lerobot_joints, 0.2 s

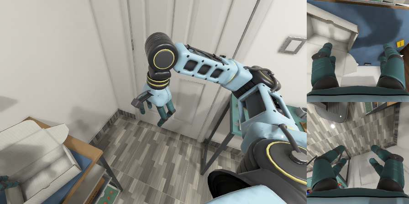R joints 80 62 -58 129 98 -108 51, 370 -211 319, 7 2 -100, 96 28 7, 59, tips 18 -37 131, 19 38 131, -19 38 131, -19 -37 131. L joints 29 59 -26 129 53 -112 -9, 421 310 213, 23 22 -95, -62 79 3, 112, tips 18 66 131, 19 -66 131, -19 -66 131, -19 66 131. Torso joints 750. Base. Head -33 43. Camera 122 -45 655, 61 -40 -68, -54 -84 0
{"right_j1.pos": 80.0, "right_j2.pos": 61.9, "right_j3.pos": -58.2, "right_j4.pos": 129.3, "right_j5.pos": 97.7, "right_j6.pos": -108.2, "right_j7.pos": 50.7, "right_grip.pos": 53, "right_thumb_x.pos": 18.2, "right_thumb_y.pos": -37.5, "right_thumb_z.pos": 131.1, "right_index_x.pos": 18.6, "right_index_y.pos": 37.5, "right_index_z.pos": 131.0, "right_middle_x.pos": -18.6, "right_middle_y.pos": 37.6, "right_middle_z.pos": 130.6, "right_ring_x.pos": -18.6, "right_ring_y.pos": -37.4, "right_ring_z.pos": 131.0, "left_j1.pos": 29.0, "left_j2.pos": 58.9, "left_j3.pos": -25.6, "left_j4.pos": 129.3, "left_j5.pos": 52.8, "left_j6.pos": -112.0, "left_j7.pos": -9.3, "left_grip.pos": 100, "left_thumb_x.pos": 18.2, "left_thumb_y.pos": 65.6, "left_thumb_z.pos": 131.1, "left_index_x.pos": 18.6, "left_index_y.pos": -66.4, "left_index_z.pos": 131.2, "left_middle_x.pos": -18.6, "left_middle_y.pos": -66.4, "left_middle_z.pos": 131.2, "left_ring_x.pos": -18.6, "left_ring_y.pos": 66.4, "left_ring_z.pos": 131.3, "t1.pos": 749.7, "forward.pos": 0.0, "left.pos": 0.0, "turn_left.pos": 0.0, "pan.pos": -32.9, "tilt.pos": 43.1}

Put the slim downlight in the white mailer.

{"right_j1.pos": 80.0, "right_j2.pos": 61.8, "right_j3.pos": -58.2, "right_j4.pos": 129.2, "right_j5.pos": 97.6, "right_j6.pos": -108.2, "right_j7.pos": 50.6, "right_grip.pos": 53, "right_thumb_x.pos": 18.2, "right_thumb_y.pos": -37.6, "right_thumb_z.pos": 131.1, "right_index_x.pos": 18.6, "right_index_y.pos": 37.7, "right_index_z.pos": 131.0, "right_middle_x.pos": -18.6, "right_middle_y.pos": 38.4, "right_middle_z.pos": 130.4, "right_ring_x.pos": -18.6, "right_ring_y.pos": -37.8, "right_ring_z.pos": 131.1, "left_j1.pos": 29.1, "left_j2.pos": 58.8, "left_j3.pos": -25.7, "left_j4.pos": 129.2, "left_j5.pos": 52.8, "left_j6.pos": -112.0, "left_j7.pos": -9.3, "left_grip.pos": 100, "left_thumb_x.pos": 18.2, "left_thumb_y.pos": 65.8, "left_thumb_z.pos": 131.0, "left_index_x.pos": 18.6, "left_index_y.pos": -66.3, "left_index_z.pos": 131.3, "left_middle_x.pos": -18.6, "left_middle_y.pos": -66.3, "left_middle_z.pos": 131.2, "left_ring_x.pos": -18.6, "left_ring_y.pos": 66.3, "left_ring_z.pos": 131.3, "t1.pos": 749.7, "forward.pos": -1.5, "left.pos": 30.1, "turn_left.pos": -6.2, "pan.pos": -32.9, "tilt.pos": 43.1}
